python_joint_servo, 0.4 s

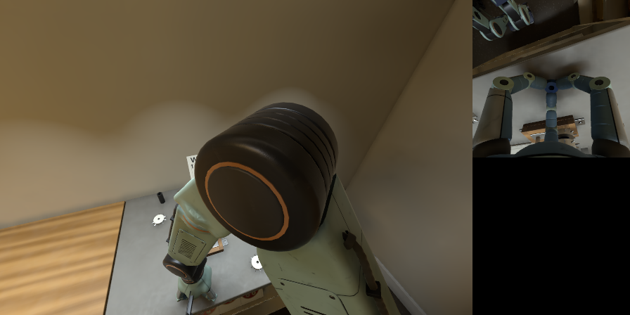R joints -40 24 131 -14 20 12, 256 238 860, -1 0 -100, 75 67 0, 17, tips 0 -16 134, 14 9 134, -14 8 133. Torso joints 273. Base. Camera 54 184 1534, 74 -24 -63, -30 -95 0
arm.servo_j([-0.700, 0.413, 2.280, -0.249, 0.355, 0.201])
arm.gripper.move(0.017)
arm.move_thumb(0.000, -0.016, 0.134)
arm.move_index(0.014, 0.009, 0.134)
arm.move_middle(-0.014, 0.008, 0.133)
torso.move(0.273)
base.move(0.000, 0.000, 0.000)

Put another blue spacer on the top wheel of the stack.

arm.servo_j([-0.704, 0.349, 2.258, -0.203, 0.441, 0.139])
arm.gripper.move(0.001)
arm.move_thumb(0.000, -0.009, 0.126)
arm.move_index(-0.001, 0.000, 0.121)
arm.move_middle(0.001, -0.001, 0.120)
